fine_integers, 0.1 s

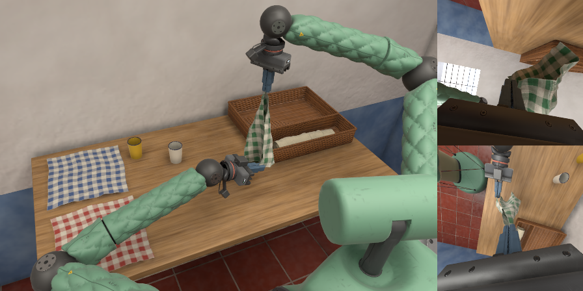R 659 -169 454, 0 0 -100, 91 41 0, 1. L 587 -129 189, -1 -96 -28, 100 -1 0, 2. Base. Camera -130 466 1019, 67 -40 -63, -48 -87 4
65924,-16919,45397,-17103,-26344,30,74,58668,-12941,18933,14186,14059,-10661,166,0,0,0

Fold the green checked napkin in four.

65938,-16913,45392,-17098,-26349,38,173,58667,-12943,18931,14189,14051,-10641,17,0,1,0
